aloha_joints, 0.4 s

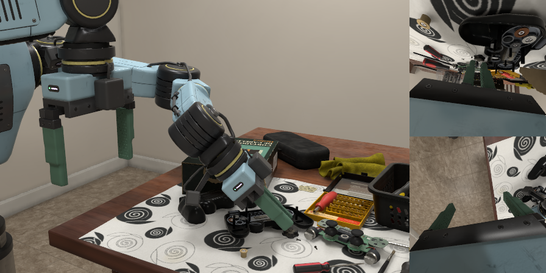R joints 106 21 -90 83 -76 98 -117, 480 -79 171, 0 0 -100, 0 100 0, 110. L joints 81 22 -88 76 38 -80 85, 655 166 32, 63 30 -71, -43 90 0, 14. Torso joints 110. Camera 904 -483 364, -51 82 -27, 85 53 0
[1.420, 0.375, -1.544, 1.328, 0.665, -1.404, 1.487, 0.13, 1.844, 0.368, -1.563, 1.446, -1.329, 1.706, -2.044, 1.00, 0.110]

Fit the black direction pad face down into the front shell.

[1.398, 0.376, -1.549, 1.323, 0.648, -1.387, 1.496, 0.13, 1.844, 0.368, -1.563, 1.446, -1.329, 1.706, -2.044, 1.00, 0.110]
